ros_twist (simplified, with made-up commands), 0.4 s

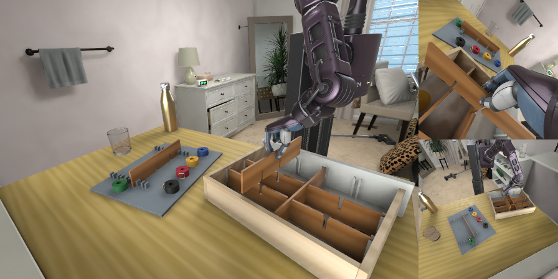R 250 -519 133, -5 -4 -100, -93 -36 6, 2, tips 13 31 105, 20 46 106, 6 44 105, -9 36 47, -18 35 43. Base. Camera 631 -861 391, -85 36 -39, 41 91 -7

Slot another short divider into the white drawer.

twist: {linear: {x: -0.003, y: 0.003, z: -0.024}, angular: {x: 0.00, y: 0.00, z: 0.00}}
gripper: {position: 0.000}
thumb: {thumb_x: 0.000, thumb_y: 0.000, thumb_z: 0.000}
index: {index_x: 0.000, index_y: 0.000, index_z: 0.000}
middle: {middle_x: 0.000, middle_y: 0.000, middle_z: 0.000}
ring: {ring_x: 0.000, ring_y: 0.000, ring_z: 0.000}
little: {little_x: 0.000, little_y: 0.000, little_z: 0.000}
cmd_vel: {linear: {x: 0.000, y: 0.000}, angular: {z: 0.000}}
